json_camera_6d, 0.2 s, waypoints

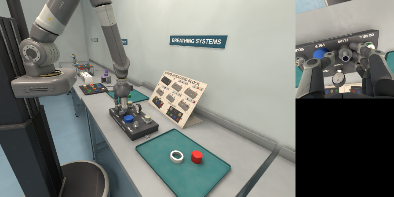R -156 66 855, -5 90 42, -35 -41 84, 38, tips 0 -30 175, 30 22 176, 0 31 178, -30 22 176. Base. Camera 487, 4 -92 -39
{"arm": {"position": [-0.156, 0.066, 0.855], "rotation": [-0.936, 0.106, -0.336, -0.349, -0.414, 0.841], "gripper": 0.038, "thumb": [0.000, -0.030, 0.175], "index": [0.030, 0.022, 0.176], "middle": [0.000, 0.031, 0.178], "ring": [-0.030, 0.022, 0.176]}, "base": [0.000, 0.000, 0.000]}

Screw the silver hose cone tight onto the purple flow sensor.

{"arm": {"position": [-0.157, 0.067, 0.856], "rotation": [-0.991, -0.087, 0.103, 0.130, -0.417, 0.900], "gripper": 0.023, "thumb": [0.000, -0.018, 0.172], "index": [0.030, 0.021, 0.176], "middle": [0.000, 0.019, 0.176], "ring": [-0.030, 0.022, 0.176]}, "base": [0.000, 0.000, 0.000]}
